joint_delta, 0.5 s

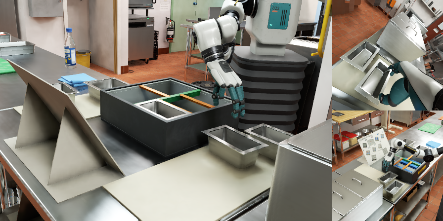R joints 52 16 68 35 -96 -39, 618 -304 1065, -7 -4 -100, 77 63 -8, 74, tips 15 12 124, 21 110 123, 4 91 125, -13 110 121, -19 34 62. Torso joints 447. Base. Camera 1556 -498 1395, -94 2 -35, 0 100 4

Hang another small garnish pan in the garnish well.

R475456447454580480500t500500500i500503499r500500500l500500500 B500500500
